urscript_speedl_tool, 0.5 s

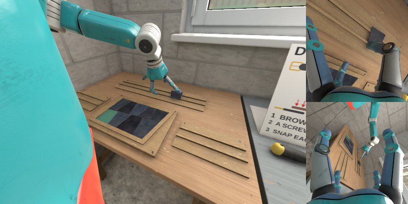R 262 106 -9, -84 7 54, 51 -27 82, 126, tips 0 -73 123, 72 0 123, 0 72 123, -72 0 123. L 34 235 469, 23 91 36, 56 -42 71, 61, tips 0 38 123, 96 0 109, 0 -37 124, -94 0 111. Base. Head 54 34. Camera 312, 0 57 82, 100 0 0

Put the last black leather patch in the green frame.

speedl(in_tool([0.000, 0.000, 0.000, 0.00, 0.00, 0.00]), a=5) # right
rq_move(0) # right
set_thumb([0.000, 0.000, 0.000]) # right
set_index([0.000, 0.000, 0.000]) # right
set_middle([0.000, 0.000, 0.000]) # right
set_ring([0.000, 0.000, 0.000]) # right
speedl(in_tool([-0.047, 0.049, 0.034, 0.14, 0.06, -1.55]), a=5) # left
rq_move(129) # left
set_thumb([0.000, 0.000, 0.000]) # left
set_index([0.000, 0.000, 0.000]) # left
set_middle([0.000, 0.000, 0.000]) # left
set_ring([0.000, 0.000, 0.000]) # left
set_base([0.000, 0.000, 0.000])
set_head([0.00, 0.00])
